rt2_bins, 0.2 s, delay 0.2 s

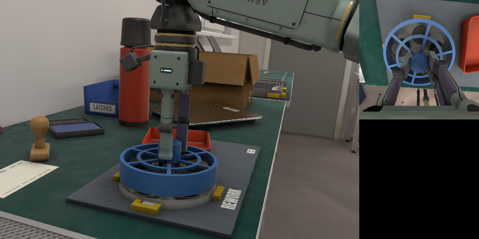R 578 371 82, -1 0 -100, 32 -95 0, 36. Camera 285 819 247, 51 -83 -23, -84 -54 6

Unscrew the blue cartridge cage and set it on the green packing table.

0 128 128 128 128 128 205 198
